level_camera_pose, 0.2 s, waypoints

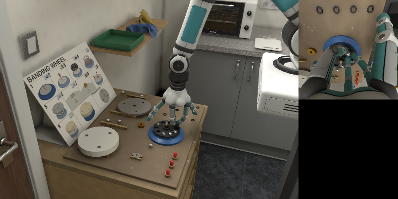R 114 647 940, 0 100 0, 27 0 -96, 13, tips 0 -14 147, 98 -32 141, 8 11 146, -9 13 147, -98 -32 140. Base. Camera 1562, 1 51 86, 100 -2 0
R528662485500600500527500404013t500500500i500500500m500500500r500500500l500500500 B500500500

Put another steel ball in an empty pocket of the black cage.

R528664485500600500527500404014t500499500m500501500r500501500
